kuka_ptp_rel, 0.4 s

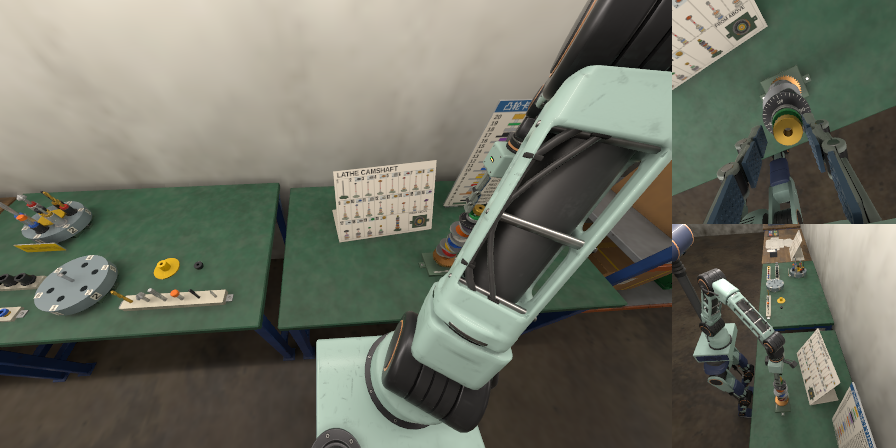R joints 30 22 -10 99 4 60 147, 408 -303 342, 0 0 -100, -15 -99 0, 46. Torso joints 435. Base. Camera -4 131 805, 62 -4 -78, -6 -100 0

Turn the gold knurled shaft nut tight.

PTP_REL {A1 8.11, A2 -0.14, A3 10.22, A4 -0.09, A5 -4.55, A6 -0.12, A7 -43.50}
